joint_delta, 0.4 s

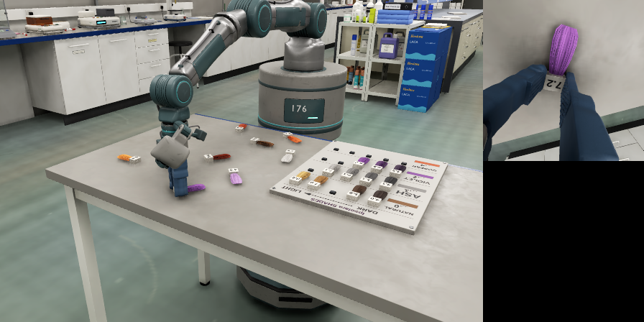R joints 28 80 38 5 59 32, 719 -351 13, 7 4 -100, 89 46 8, 25. Torso joints 264. Base. Camera 1616 -144 478, -92 -6 -39, -6 100 0

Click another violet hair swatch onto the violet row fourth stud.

R488408633501457491475 B500500500
